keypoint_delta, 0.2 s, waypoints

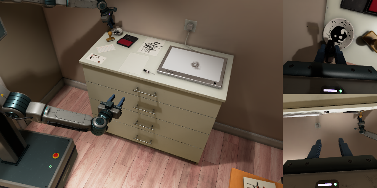R -105 897 845, 36 8 93, -93 3 36, 46. L -213 937 1677, 29 93 23, -27 32 -91, 24. Camera 1865, 1 71 70, 100 -2 0

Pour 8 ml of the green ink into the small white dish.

R500500500500500500500500500 L500500500507492522494507478
